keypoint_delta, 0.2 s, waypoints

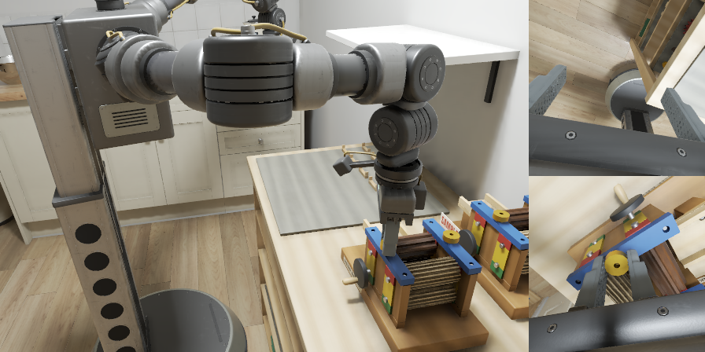R 190 419 543, 0 100 0, 20 0 98, 24. L 18 354 1443, 0 100 0, 32 0 -95, 110. Base. Camera 575, -2 46 89, 100 5 0

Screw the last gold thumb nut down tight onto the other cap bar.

R501500500497500527503500474 L500500500 B500500500
